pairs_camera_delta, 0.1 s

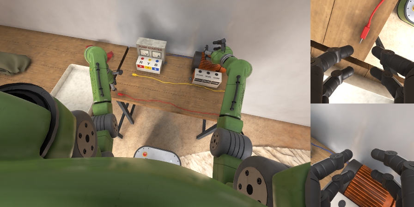R 309 -305 691, -13 -68 72, 91 -37 -19, 26, tips 18 -21 146, 18 21 147, -18 21 147, -18 -20 147. L -265 -104 774, -3 40 92, 18 90 -39, 25, tips 18 21 146, 18 -21 146, -18 -21 146, -18 21 147. Base. Camera 763, 0 -42 -91

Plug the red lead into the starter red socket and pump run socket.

R: position x=+31 y=+77 z=+37 rotation rx=-14.5 ry=+8.4 rz=-10.8 grip=-1 thumb thumb_x=+0 thumb_y=-1 thumb_z=+0 index index_x=+0 index_y=+0 index_z=+0 middle middle_x=+0 middle_y=+0 middle_z=+0 ring ring_x=+0 ring_y=+0 ring_z=+0 | L: position x=+14 y=+2 z=+4 rotation rx=-0.6 ry=+2.5 rz=+5.2 grip=+1 thumb thumb_x=+0 thumb_y=+0 thumb_z=+0 index index_x=+0 index_y=+0 index_z=+0 middle middle_x=+0 middle_y=+0 middle_z=+0 ring ring_x=+0 ring_y=+0 ring_z=-1 | base forward=+0 left=+0 turn_left=+0.0
